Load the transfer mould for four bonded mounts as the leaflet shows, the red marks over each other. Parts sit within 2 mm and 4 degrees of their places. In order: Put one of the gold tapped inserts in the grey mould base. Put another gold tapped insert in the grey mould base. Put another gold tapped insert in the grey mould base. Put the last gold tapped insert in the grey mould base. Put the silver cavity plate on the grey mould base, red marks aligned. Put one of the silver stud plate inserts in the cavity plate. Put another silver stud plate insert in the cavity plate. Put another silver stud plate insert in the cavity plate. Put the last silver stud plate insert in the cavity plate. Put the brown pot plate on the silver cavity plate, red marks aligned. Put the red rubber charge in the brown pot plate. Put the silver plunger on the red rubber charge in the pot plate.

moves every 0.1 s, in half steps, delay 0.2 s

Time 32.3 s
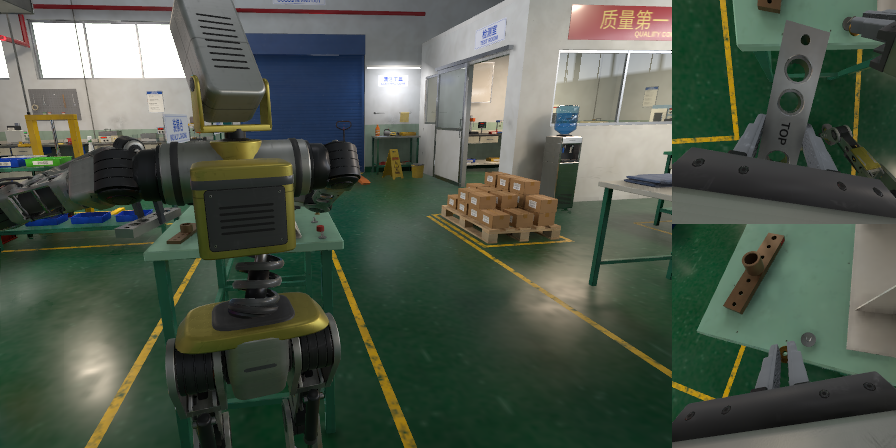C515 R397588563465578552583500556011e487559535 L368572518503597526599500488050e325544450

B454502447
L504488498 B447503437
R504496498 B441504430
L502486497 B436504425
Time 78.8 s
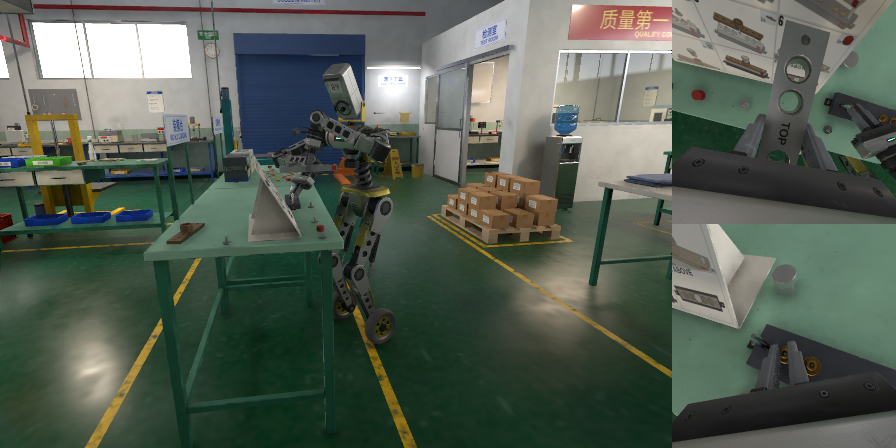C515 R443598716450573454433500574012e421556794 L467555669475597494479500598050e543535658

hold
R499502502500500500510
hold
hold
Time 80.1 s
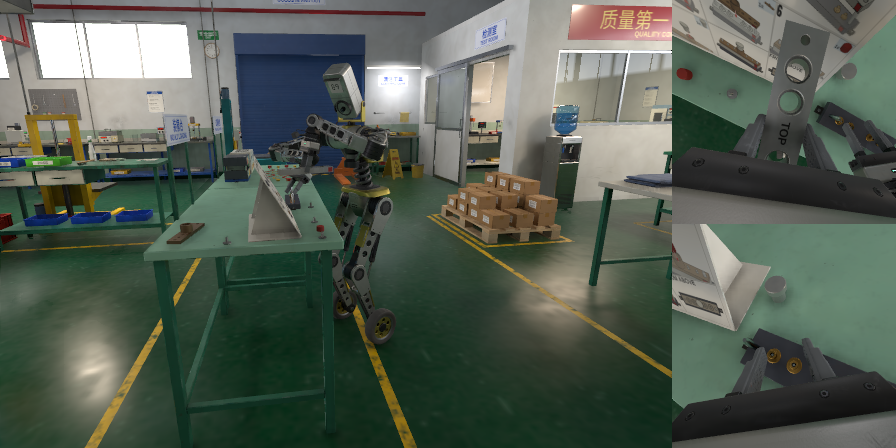C515 R439590724452574453430500572050e415547801 L463559679477597489456500590050e537533658

R432468582505488496500e498456644 L482504550500464500500e451482516
R419468567504488498500e513456635 L482504550500464500500e451478513
R407468547504488498500 L483506548500464500500
R398468532507486497500 L485506550500464500500
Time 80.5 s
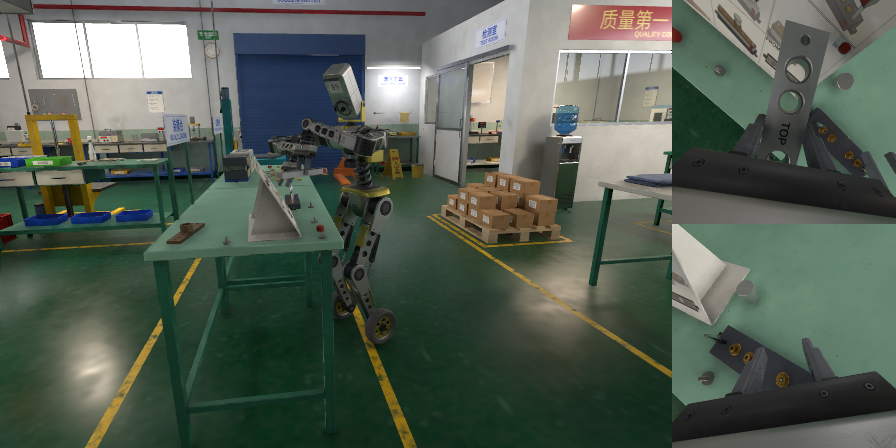C515 R427584743459577451424500565050e411538830 L458563690481597483434500575050e527530661

R394466517507484497500 L480510556499464502500
R393468507505484496500e509486520 L476512566499466502500e441454533
R398472499505486496500e501482503 L475514572502466501500e438446541
R408476495504488498500 L476510570500464500500e437466545
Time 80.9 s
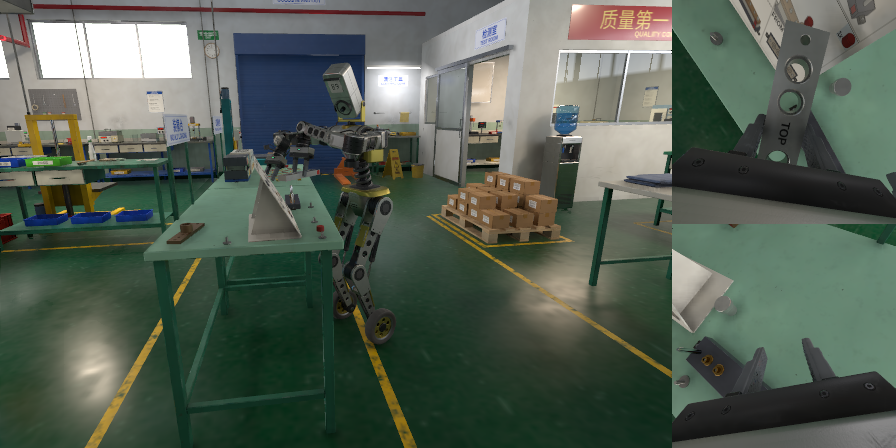C515 R406577750466580450418500557050e415531849 L454567700486597478416500554050e515529666

R427478491503490499500 L477512569500464500500e441476547
R454486494 L479512562499466502500e443484551
R478492498502498501500 L480510561499466502500e449496550
L481510559500464500500e454502549
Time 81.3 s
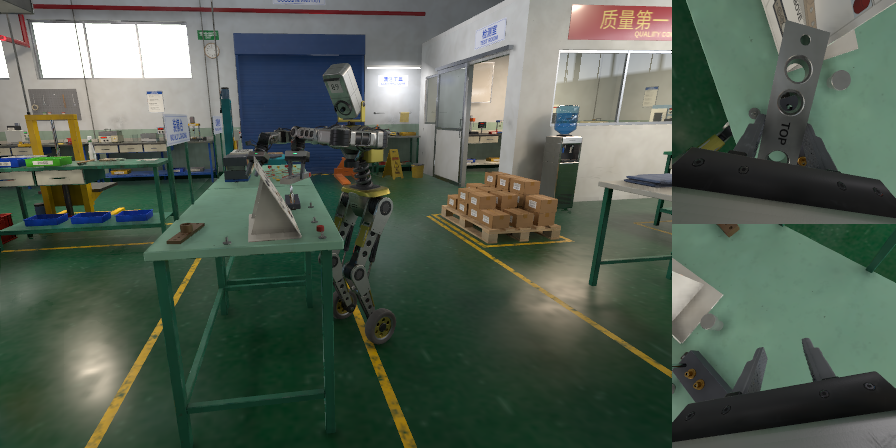C515 R386572749472582450413500549050e414528848 L449573715493597475404500529050e502521675

L480508556502464501500e459504549
L480508556502466501500e460510550
R501498503 L485510550500472500500e465514547
L489512536500480500500e474512536
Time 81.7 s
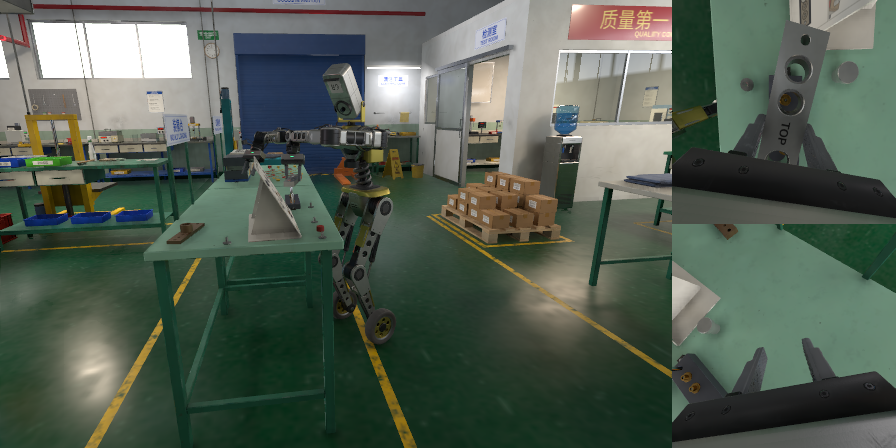C515 R383571748472582450412500548050e414528846 L444577727499597475400500503050e492522686

Re499504502 L496516521500488500500e487510520
L499514509e493508510
L501506503e498504503
Le499496502
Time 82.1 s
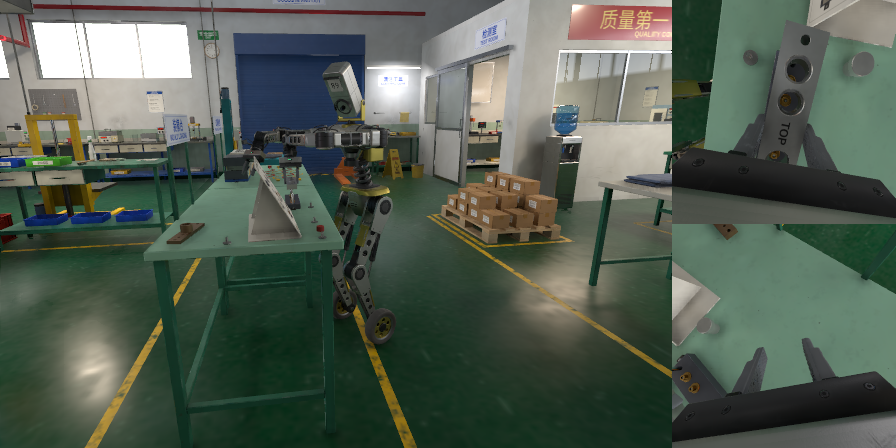C515 R383571748472582450412500548050e414527846 L441582735504597475401500486050e486526693

hold
hold
hold
hold
